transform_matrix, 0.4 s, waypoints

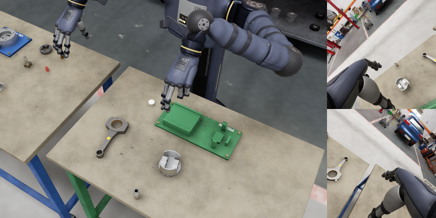R 527 -249 289, 0 0 -100, 100 0 0, 96, tips 15 -12 123, 21 106 124, 4 106 125, -13 107 122, -28 104 102. L 571 196 335, 0 4 -100, -100 -2 0, 96, tips 15 12 123, 23 -106 124, 6 -106 125, -10 -40 66, -21 -39 61. Camera 1150 518 1089, -53 -33 -78, -54 84 0
right matrix: 0.000 1.000 -0.001 0.527 1.000 0.000 0.000 -0.249 0.000 -0.001 -1.000 0.289; gripper: 0.096; thumb: 0.015 -0.012 0.123; index: 0.021 0.106 0.124; middle: 0.004 0.106 0.125; ring: -0.013 0.107 0.122; little: -0.028 0.104 0.102
left matrix: 0.016 -1.000 -0.002 0.571 -0.999 -0.016 0.040 0.196 -0.040 0.001 -0.999 0.335; gripper: 0.096; thumb: 0.015 0.012 0.123; index: 0.023 -0.106 0.124; middle: 0.006 -0.106 0.125; ring: -0.010 -0.040 0.066; little: -0.021 -0.039 0.061

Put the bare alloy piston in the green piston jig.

right matrix: 0.000 1.000 -0.001 0.527 1.000 0.000 0.000 -0.249 0.000 -0.001 -1.000 0.288
left matrix: 0.130 -0.989 -0.065 0.607 -0.892 -0.146 0.428 0.208 -0.433 0.002 -0.901 0.193; ring: -0.010 -0.041 0.066; little: -0.021 -0.039 0.060
